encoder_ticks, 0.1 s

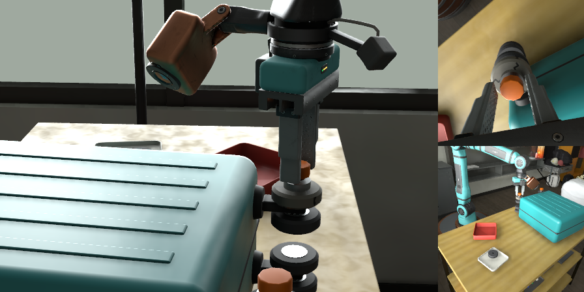R joints -15 -3 106 0 77 44, 598 141 173, 0 0 -100, 49 87 0, 35. Camera 717 856 463, -4 -94 -35, -100 5 0
1882,2009,3258,2051,2926,2545,35

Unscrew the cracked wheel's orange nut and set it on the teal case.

1881,2008,3258,2047,2924,2906,35
